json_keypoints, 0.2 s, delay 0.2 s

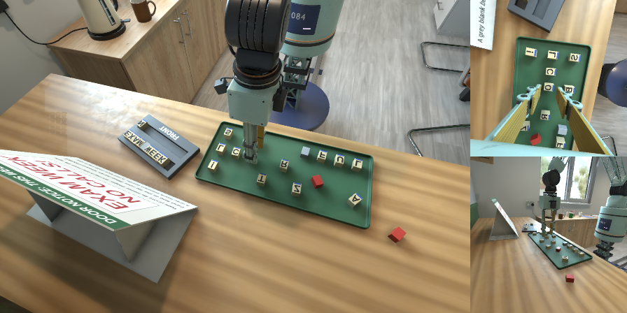R 810 4 61, 0 0 -100, -100 2 0, 44. Camera 1179 107 592, -51 -23 -83, -33 94 -5
{"arm": {"points": [809.9, 3.8, 181.4, 842.2, 3.4, 61.5, 778.2, 4.4, 61.3]}}

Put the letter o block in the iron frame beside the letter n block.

{"arm": {"points": [810.3, 3.6, 160.7, 842.6, 3.1, 40.8, 778.6, 4.1, 40.6]}}
